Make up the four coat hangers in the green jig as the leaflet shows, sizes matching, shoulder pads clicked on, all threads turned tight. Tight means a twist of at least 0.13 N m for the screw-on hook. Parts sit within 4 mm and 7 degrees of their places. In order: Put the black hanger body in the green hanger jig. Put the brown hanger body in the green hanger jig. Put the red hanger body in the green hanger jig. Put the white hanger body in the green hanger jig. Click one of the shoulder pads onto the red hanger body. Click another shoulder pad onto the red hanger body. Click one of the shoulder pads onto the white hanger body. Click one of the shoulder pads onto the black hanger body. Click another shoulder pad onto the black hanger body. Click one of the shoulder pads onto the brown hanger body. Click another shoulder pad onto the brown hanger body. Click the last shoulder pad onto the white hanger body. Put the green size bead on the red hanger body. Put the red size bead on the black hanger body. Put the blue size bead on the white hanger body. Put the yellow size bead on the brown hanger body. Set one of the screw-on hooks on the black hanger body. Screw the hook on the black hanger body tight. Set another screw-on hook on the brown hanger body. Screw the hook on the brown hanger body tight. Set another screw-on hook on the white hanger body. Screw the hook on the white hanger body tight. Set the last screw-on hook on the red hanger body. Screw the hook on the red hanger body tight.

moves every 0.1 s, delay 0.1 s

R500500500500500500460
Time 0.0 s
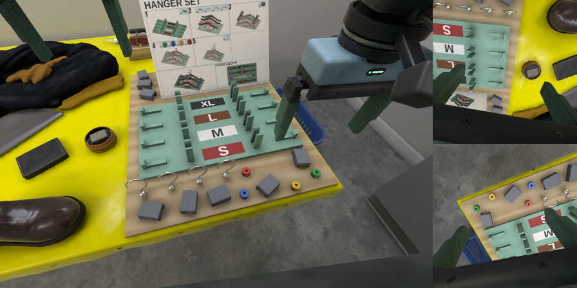C553 R538556298500600501401500490110e613515284 L451539323501600500400501490110e396502271 E494552

R502497502500500500460
R506493504500500500460
R513486509500500500460
R521477515500500500473
R526470520
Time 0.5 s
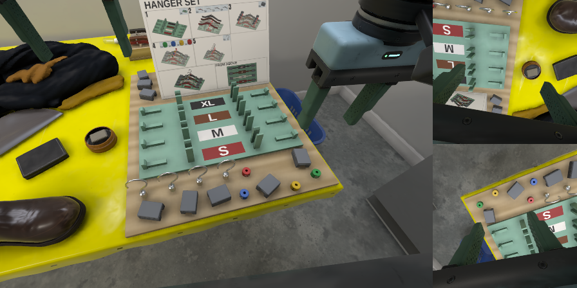C553 R543550302500600501401500490050e615514282 L451539323501600500400501490110e396502271 E494552

R529467522
R530466522e507492490
R530465522
R529466521
R528469520e500487493
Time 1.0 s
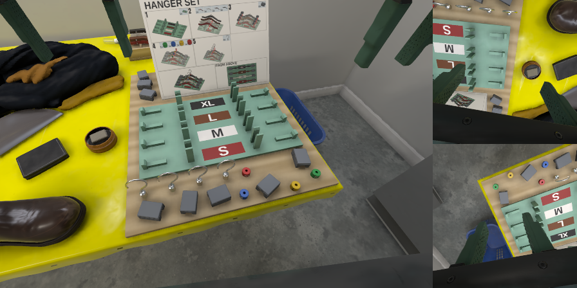C553 R559531314499600501401500490050e618511278 L451539323501600500400501490110e396502271 E494552

R522476516e499481490
R514484510e499484491
R507492505e499491495
R503497503
hold
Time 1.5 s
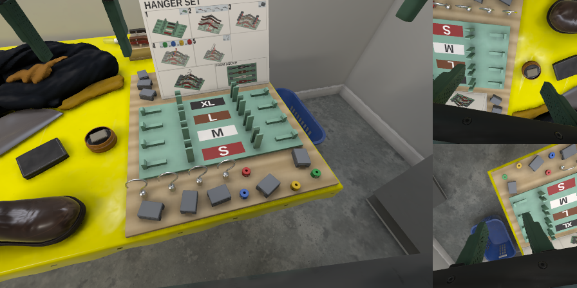C553 R566523318500600501401500490050e618505274 L451539323501600500400501490110e396502271 E494552

hold
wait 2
B500498501
B500496503
B500493505
B500491506
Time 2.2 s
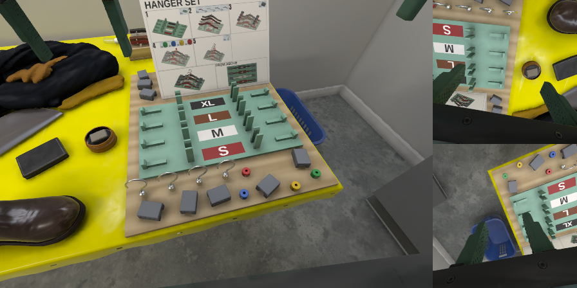C553 R566523319500600501401500490050e618505274 L451539323501600500400501490110e396502271 E494552

B500490507
B500488508
B501486509
B501483510
B500481512
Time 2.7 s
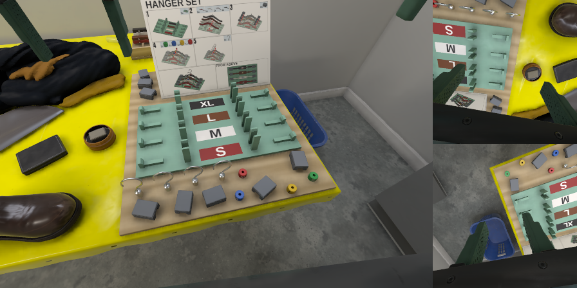C553 R566523319500600501401500490050e618505274 L451539323501600500400501490110e396502271 E494552

B500480513
B501479515
B501477516
B501475517
B500473517
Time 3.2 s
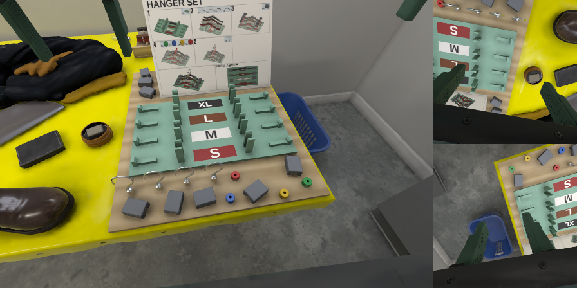C553 R566523319500600501401500490050e619505275 L451539323501600500400501490110e397502270 E494552

B500471518
B501470520
R500500500 B501469521
B501467522
B501466522
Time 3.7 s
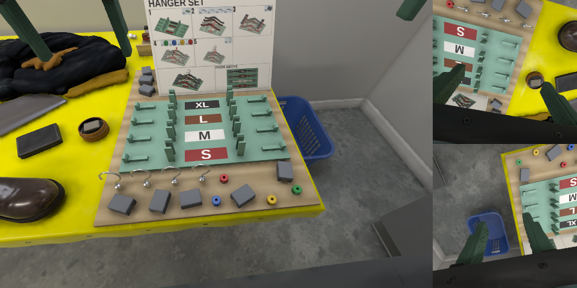C553 R566523319500600501401500490050e618505274 L451539323501600500400501490110e396502271 E494552

B501465523
B501464524
B502463525
B502462525
B501461525
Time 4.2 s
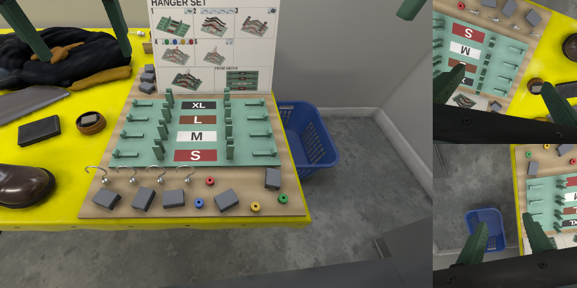C553 R566523319500600501401500490050e618505274 L451539323501600500400501490110e396502271 E494552

B501461526
B501460526
B502460526
B502459527
B502459527
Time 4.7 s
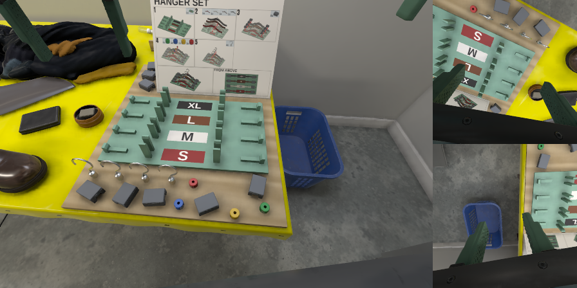C553 R566523319500600501401500490050e618505274 L451539323501600500400501490110e396502271 E494552

B501459527
B501459527
B501459527
B502459527
B502460527
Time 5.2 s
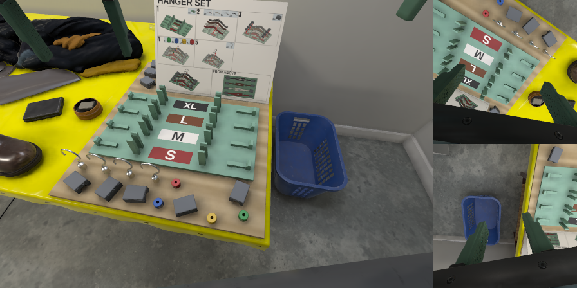C553 R566523319500600501401500490050e618505274 L451539323501600500400501490110e396502271 E494552

B501460527
B501460526
B501461525
B502462525
B502463525
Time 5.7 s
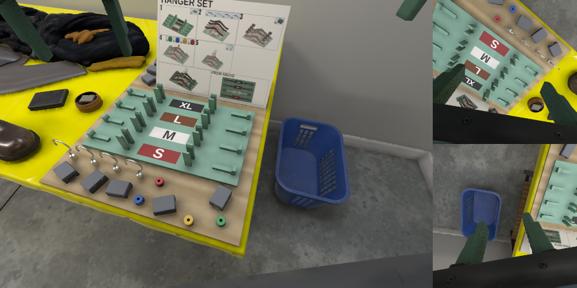C553 R566523319500600501401500490050e618505274 L451539323501600500400501490110e395502271 E494552

B501463524
B501464523
B501466523
B501467522
B501468521
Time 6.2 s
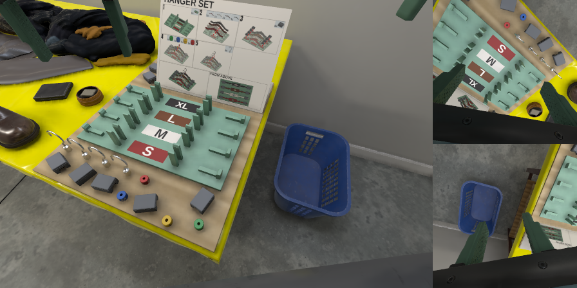C553 R566523319500600501401500490050e618505274 L451539323501600500400501490110e395502271 E494552

B501469520
B501471519
B501472519
B501474518
B500476516
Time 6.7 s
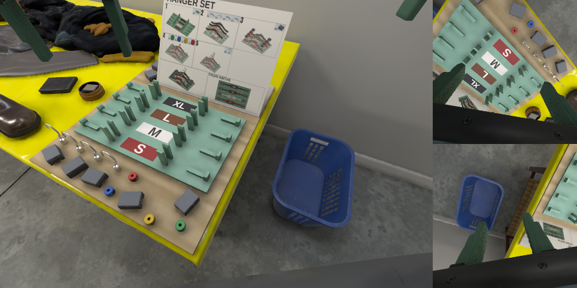C553 R566523319500600501401500490050e619505275 L451539323501600500400501490110e396502271 E494552

B500477514
B500479514
B501481513
B501483511
B500485510
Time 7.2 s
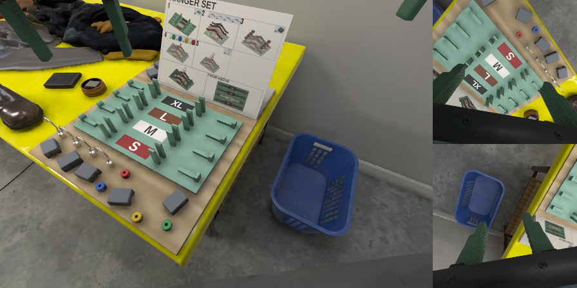C553 R566523319500600501401500490050e618505274 L451539323501600500400501490110e395502271 E494552

B500487509
B500488508
B500490506
B500493505
B500495503
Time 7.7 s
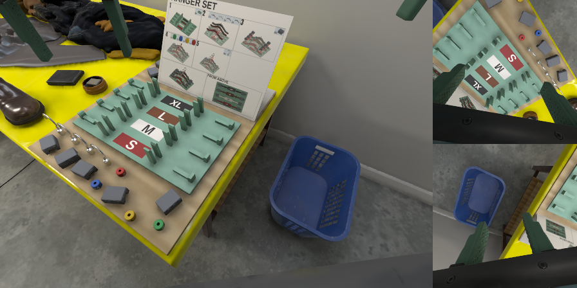C553 R566523319500600501401500490050e618505274 L451539323501600500400501490110e396502271 E494552

B500497502
hold
hold
hold
hold
